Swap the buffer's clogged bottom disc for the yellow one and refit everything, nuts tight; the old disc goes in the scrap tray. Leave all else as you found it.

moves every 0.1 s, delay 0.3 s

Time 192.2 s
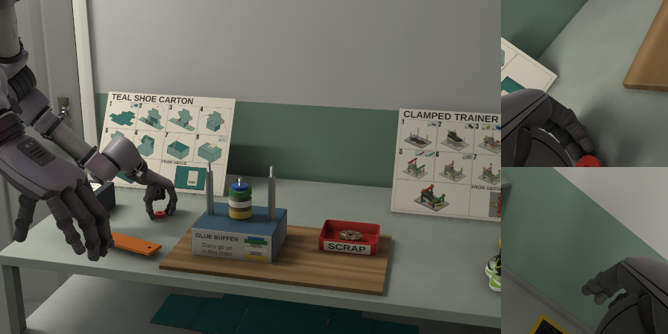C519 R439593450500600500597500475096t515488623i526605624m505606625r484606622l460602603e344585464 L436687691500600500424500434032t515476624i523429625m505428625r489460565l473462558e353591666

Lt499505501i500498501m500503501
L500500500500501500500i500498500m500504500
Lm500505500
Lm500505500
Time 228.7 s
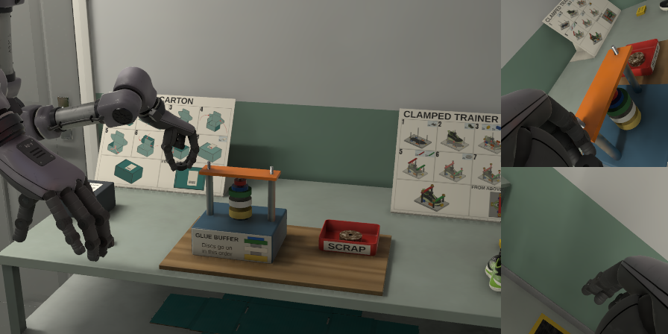C519 R439593450500600500597500475096t515488623i526605624m505606625r484606622l460602603e344585464 L462629635500600500419500442021t515471624i522435625m505435625r488457555l472460551e367602628

L556483500500500500500
L557490500
L557497500
L551509500
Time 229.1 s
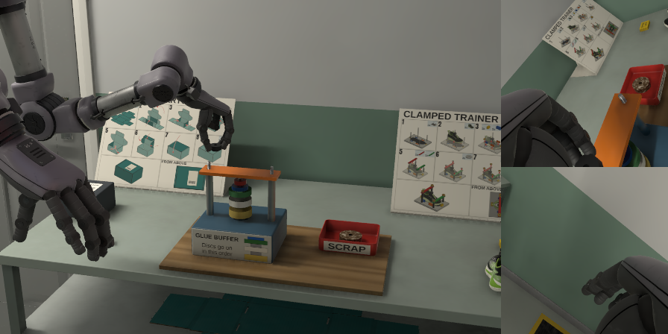C519 R439593450500600500597500475096t515488623i526605624m505606625r484606622l460602603e344585464 L487618635500600500419500442021t515471624i522435625m505435625r488457555l472460551e391599628

L543521500
L527529499
L512527499
L502519499
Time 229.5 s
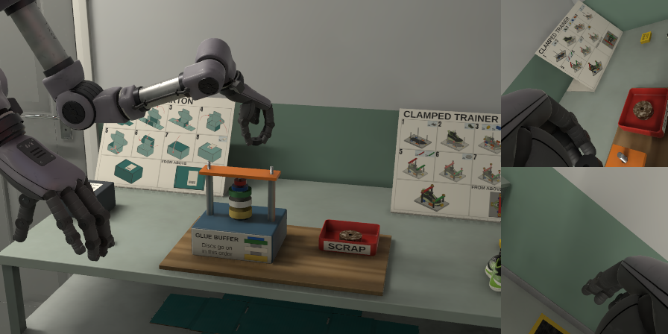C519 R439593450500600500597500475096t515488623i526605624m505606625r484606622l460602603e344585464 L506619636499600500419499442021t515471624i522435625m505435625r488457555l472460551e409592626

L499509500
hold
hold
hold
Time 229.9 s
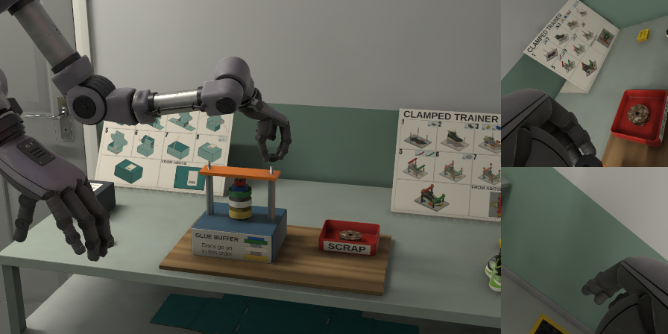C519 R439593450500600500597500475096t515488623i526605624m505606625r484606622l460602603e344585464 L512628636500600500419500442021t515471624i522435625m505435625r488457555l472460551e411591625

hold
L500501499
L500503499
L499505498
L499505499
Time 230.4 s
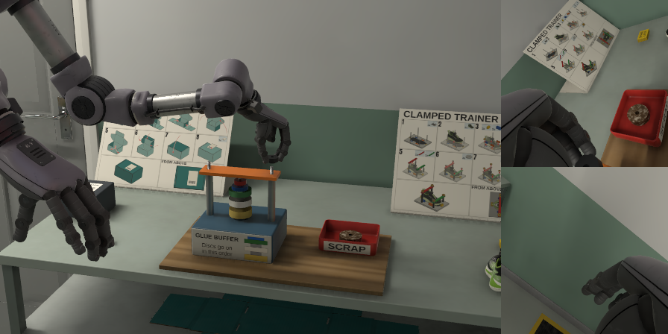C519 R439593450500600500597500475096t515488623i526605624m505606625r484606622l460602603e344585464 L511628636500600500419500442021t515471624i522435625m505435625r488457555l472460551e410591625

L500504500
L501503500
L500503500
L500503500
